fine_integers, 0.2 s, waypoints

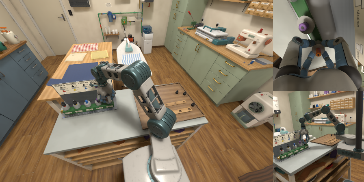R 554 247 97, 0 0 -100, 34 -94 0, 36, tips 0 -28 157, 27 0 157, 0 27 157, -28 0 157. Base. Head -13 46. Camera 19 145 703, 68 -16 -72, -23 -97 0
55395,24724,9660,30937,5339,38,3567,0,-2764,15658,2672,0,15704,0,2703,15703,-2789,0,15679,0,0,0,-2284,7991

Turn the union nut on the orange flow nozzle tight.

55350,24693,9776,31383,700,29,3951,0,-3069,15662,2982,0,15704,0,3008,15704,-3098,0,15680,84,0,-1,-2318,7991
